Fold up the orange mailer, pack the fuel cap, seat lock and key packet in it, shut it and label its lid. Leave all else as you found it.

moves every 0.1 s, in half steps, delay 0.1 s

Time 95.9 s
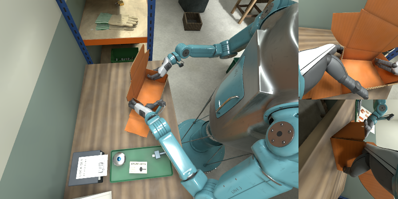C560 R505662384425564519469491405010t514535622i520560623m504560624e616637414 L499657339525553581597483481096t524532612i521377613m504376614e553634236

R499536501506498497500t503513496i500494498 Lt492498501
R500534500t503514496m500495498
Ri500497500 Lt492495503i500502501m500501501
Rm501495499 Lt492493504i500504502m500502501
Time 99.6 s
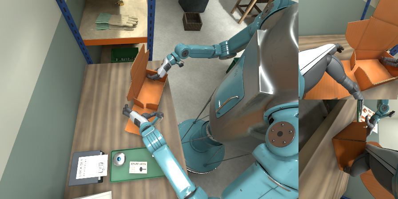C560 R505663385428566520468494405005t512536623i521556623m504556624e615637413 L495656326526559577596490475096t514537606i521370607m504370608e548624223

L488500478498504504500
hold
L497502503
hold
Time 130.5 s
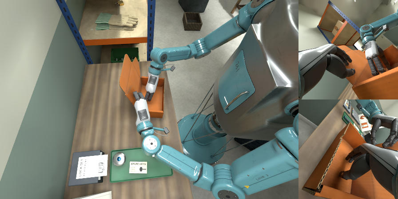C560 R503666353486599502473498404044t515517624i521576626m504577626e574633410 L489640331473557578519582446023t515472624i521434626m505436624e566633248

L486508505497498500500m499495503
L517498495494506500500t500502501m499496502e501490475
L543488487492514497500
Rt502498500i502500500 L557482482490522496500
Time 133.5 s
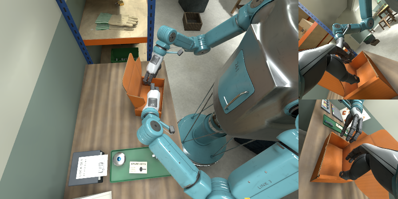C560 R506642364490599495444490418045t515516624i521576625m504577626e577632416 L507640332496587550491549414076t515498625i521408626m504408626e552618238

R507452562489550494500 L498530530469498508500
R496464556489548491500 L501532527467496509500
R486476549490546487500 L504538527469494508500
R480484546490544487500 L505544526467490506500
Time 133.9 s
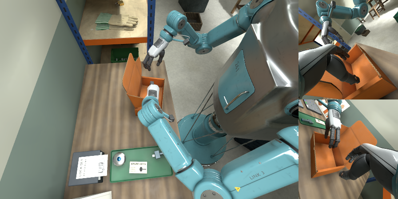C560 R507632377491599490418487444045t515517624i521577625m504577626e580633419 L506647338491596528490527404076t515498625i521408626m504407626e545614244

R476488545489546486500 L507552521469488505500
R475490546489546486500 L507556519470488503500
R473490545489546486500 L504558510482492501500
R476492542491542484500 L503552503
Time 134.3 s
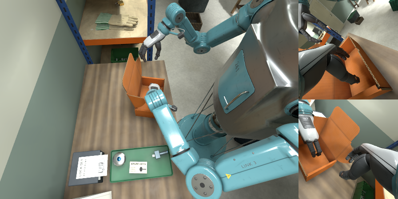C560 R503629387498599484403494475045t515517624i521577625m504577626e577632419 L506657342487599505497505400076t515498625i521408626m504407626e542615252

R485494528493526490500 L501540499
R496498510497510497500 L500526500
L501520501
L501518501
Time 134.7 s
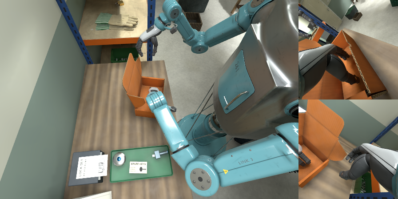C560 R500628392501598479400500495045t515517624i521577625m504577626e574630418 L507666342487599502498502400076t515498625i521408626m504407626e543617254

L500516497
Lt501499500
Lt501494501i500502500m500502500
L499516496500500500500t501490501i500505501m500503500
R497500500 Lt501489501
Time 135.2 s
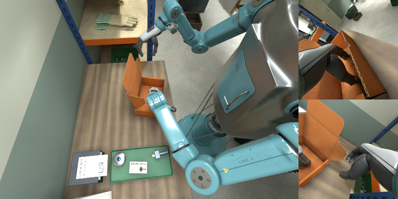C560 R500628392501598479400500495045t515517624i521577625m504577626e574630418 L507666343486599502498502400078t514500624i521408626m504407626e543618255

Lt501490501
R479504504504506499500t500505500i500495500m500495500 Li500504500
R447508511507520499500 Lt501493501
R433514511508526500500t500505500 Lt501494500
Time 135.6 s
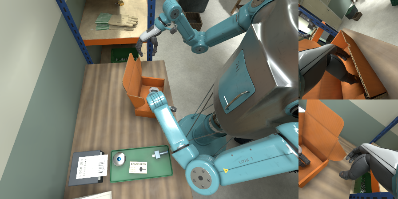C560 R499628392501598480400500496044t515517624i521576625m504576626e573630418 L507666343486599502498502400073t514497625i521409626m504410626e543618255

R443518499506522500500t500504499m500498499 Lt501496500i500502500
R469520479499514501500t500501500i500499500 Lt501498500m500499500
R494524462490506501500t500502500i500497500m500498500e510510493 Lt501500500i500499500
R508528454486502502500t500499500i500499500m500500501e521518496 Lt501501500
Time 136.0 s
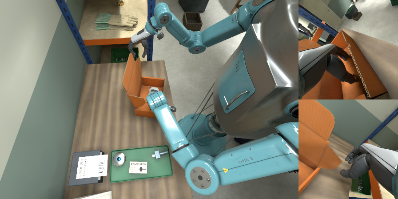C560 R488631393499599484401500511034t515522624i521572625m504572625e568628413 L507666343486599502498501400070t514495625i521410626m504410626e543618255

R514528451486500502500e524520491 Lm500499500
R524518461483500502500i500501500m500501500e531518506 Lt501502500
R543506481480500502500e543518522 Li500498500
R555496494477500502500 Lm500499500
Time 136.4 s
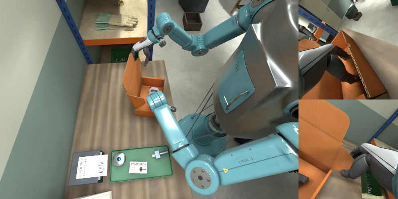C560 R491636382497596473401500512034t515522624i521571625m504571626e573631413 L507666343486599502498502400071t514495625i521410626m504409626e543618255

R557494487476500504500
R549494473476500504500
R539496460477500505500
R521498450481498509500i501495499 Lt502502500
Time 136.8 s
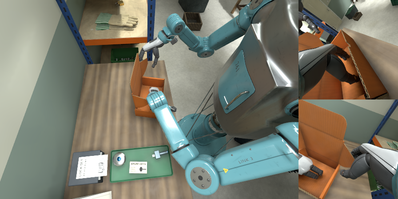C560 R502635379494590457401500513037t515522624i521575626m504572625e584636415 L507666343486599502498502400071t513496625i521411626m504408626e543618255

R503498445485498517500e527516477
R483502444490498521500i501494499e517508492
R467506451495498521500e504504493
R454510463498498518500e492500488
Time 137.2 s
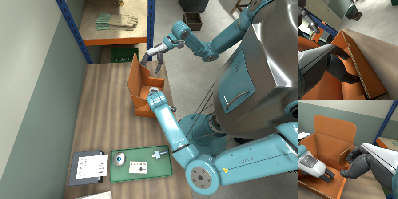C560 R504634368485584447401491513034t515522624i521570625m504572625e590640411 L507666343486599502498502400071t514496624i521411626m504408626e543618255

R446512472500498517500e480494499
R443518480501498513500i500502501e476490509
R442526489501500510500i500503500m501501500e476490504
R455524496501500507500i500503500e483494497
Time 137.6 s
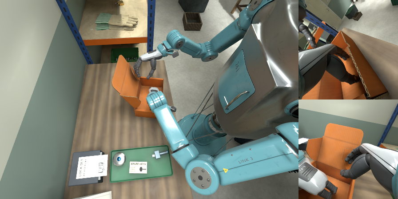C560 R495636362476581447403480512032t515522624i521568625m504570625e587639411 L506666343486599502498502400072t514496624i520410626m504408626e543618255

R476514498
R501496499501500499500m500504501
R526474495502500496500
R538458494503500494500m500505501
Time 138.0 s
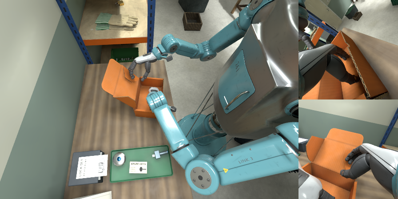C560 R488639361473581447404476512033t515522624i521571625m504569624e585638410 L506666343486599502498502400072t513496624i520410626m504408626e543618255

R543452495504500493500m500504501
R537440492503502492500
R530420485503502489500e446474504
R517404481505500487500m500499500e415454509
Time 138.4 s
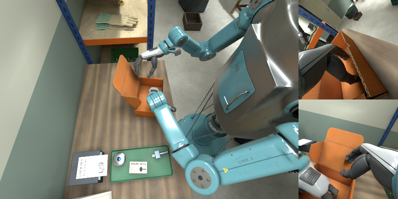C560 R497629360476583449403480512035t515522624i521571625m504573626e583637410 L506666343486599502498502400072t513496624i520410626m504408626e543618255

R503400483505500487500e401434512
R486400485502500487500m500498500e399422510
R472402488500500489500e405410513
R455422493e423414515
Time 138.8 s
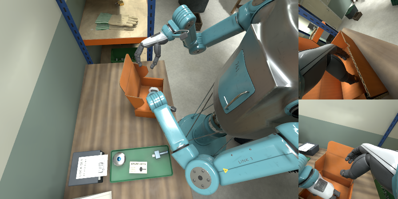C560 R499611357482586452402486513035t515522624i521571625m504573626e564625412 L506666343486599502498502400072t513496624i521410626m504408626e543618255

R438454501499500496500e449430518
R422480508e467450509
R415496512
R432502510
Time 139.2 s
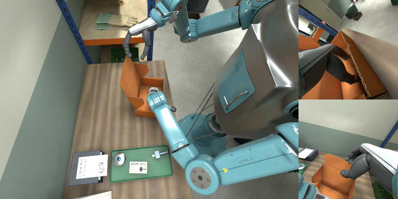C560 R486597356487586451401492513035t515522624i521571625m504572626e552610415 L506666343486599502498502400072t513496624i521410626m504408626e543618255

R464504506
R490502501
hold
hold
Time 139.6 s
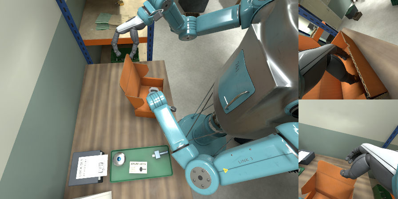C560 R477597357487586451401492512035t515522624i521571625m504572626e550607413 L506666343486599502498502400072t513496624i521410626m504408626e543618255

hold
hold
R497500500
hold
R497500500
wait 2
R487518498500496500500
R480538494500494500500
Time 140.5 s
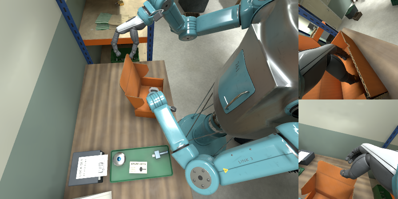C560 R477597357486586451401491513035t515522624i521571625m504572626e550607413 L506666343486599502498502400072t513496624i521410626m504408626e543618255

R489552494
R503550497
R506532500
R503514500
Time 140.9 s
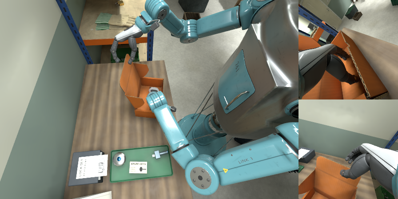C560 R475604356488586451401491510035t515522624i521571625m504572626e552611413 L506666343486599502498502400072t513496624i521410626m504408626e543618255

hold
hold
hold
Rt500504500i500497500m500494499
R500504500501500501500
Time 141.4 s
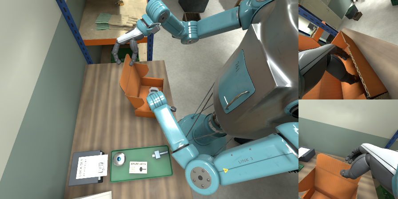C560 R476607356487586451401491510035t515522624i521571625m504572626e553612413 L506666343486599502498502400072t513496624i521410626m504408626e543618255

R500506500i500497501m500494500
R500506500t500503500i500497500m500495500
R500506500500500503500t500503500i500496500m500496500
R500506500i500495500m500495500
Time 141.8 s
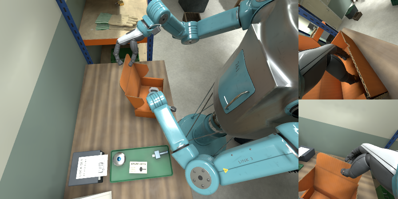C560 R476608356487586451401490510025t516526624i521568625m504564625e554613414 L506666343486599502498502400072t513496624i521410626m504408626e543618255

R500506500t499503500i500496500m500495500
R499506499t499503500i500496500m500495500
R500506500500500503500t500503500i500495500m500495500
R501506499500500506500t500504500i500495500m500495500
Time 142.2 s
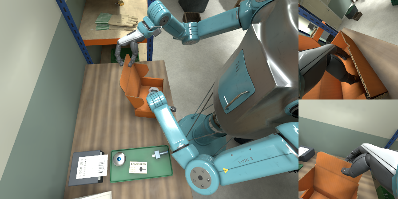C560 R477609356485586451401489510016t515530624i521562625m504558625e554614414 L506666343486599502498502400072t513496624i521410626m504408626e543618255

R510506499502500517500t500504500i500495500m500495500
R516506499505500528500t500504500i500495500m500495500
R520508498505500534500t500504500i500495500m500496500
R517510498503500535500t500504500i500495500
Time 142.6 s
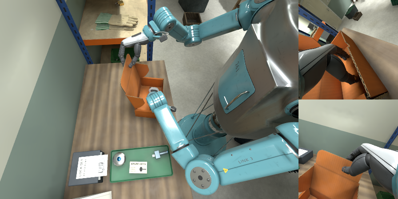C560 R479610356473584453404474510006t515534624i521557626m504552625e559618416 L506666343486599502498502400072t513496624i521410626m504408626e543618255

R514512498503498535500t500504501i500494500
R513518499505498534500t500503499i499496498m500499499
R511524497505500534500t500510496i499490495m500497498
R511532497503500535500t501518493i498485493m500494497
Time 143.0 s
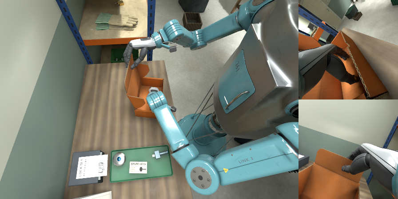C560 R481611356455576454412453508004t516535625i522557627m504551625e569626419 L506666343486599502498502400072t513496624i521410626m504408626e543618255

R510538499503500535500t500517493i499486494
R507544499503500535500t499514495m500494497
R501550499505502534500t498510496i499486494m501492495
R499560499505502534500t497508497
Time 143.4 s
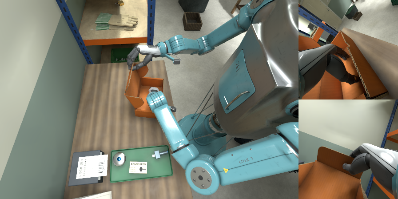C560 R483614356436562455428431507000t518542622i521555625m504552626e581634418 L506666343486599502498502400072t513496624i520410626m504408626e543618255

R496568498505502534500t499510496i499486494m501492496
R494568500503500530500
R494550500502500517500i500489496m501489495
R497532500
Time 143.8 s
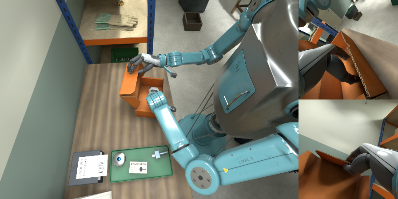C560 R482623356421543457451413505000t516541623i521554625m503558627e594642408 L507666343486599502498502400072t513496624i521410626m504408626e543618255

hold
R499520499500500494500t502514494i500490496
hold
hold
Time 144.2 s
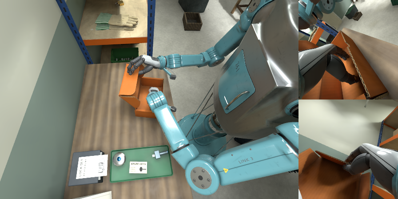C560 R482624356419541458453412505001t516540623i521554625m505558628e596643405 L507666343486599502498502400073t513496624i520410626m504408626e543618255

hold
R497516497500500492500t501507497i499495498m499492497
R500514497499500490500t499500500i499500500m500499500
R500512497497500489500t500499500i500501500m500501500
R501506499499498487500t500498500i500501500m501501500
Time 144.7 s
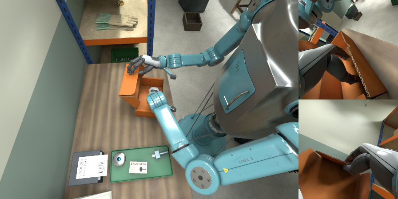C560 R483624356420543458451413505003t516540623i521556626m505560628e596642405 L507666343486599502498502400073t513496624i520410626m504408626e543618255

R507486496498498480500t501497500i500501499m501500499
R516466496497500470500t501497500i500501499m500501499e464474561
R521452496497500465500t500490501i500509499m500508498e452466562
R526448498495500463500t499484501i500516499m499513497e445464550
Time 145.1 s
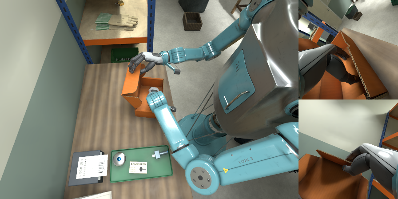C560 R486620355428554457438422506009t517537623i521559625m505562628e592640413 L506666343486599502498502400073t513496624i521410626m504408626e543618255

R527444499497500462500t499483501i500516500m499512498
R525444503498500460500t499489501i500510500m499507499 L503510494
R515452516500500462500m499502500 L507474493500492497500
R505460531501502460500 L513430490501484499500
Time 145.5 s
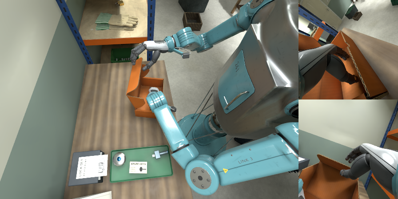C560 R492610355443569456421439507038t515521624i521574625m504575625e580632421 L507666343486599502498502400072t513496624i521409626m504408626e543618255

R499464542502504462500 L513402482501478501500t500502500i500499500
R496466548504504460500 L516406465497474500500
R493476539504502469500 L512432461499476499500
R495488521502502484500 L506470475
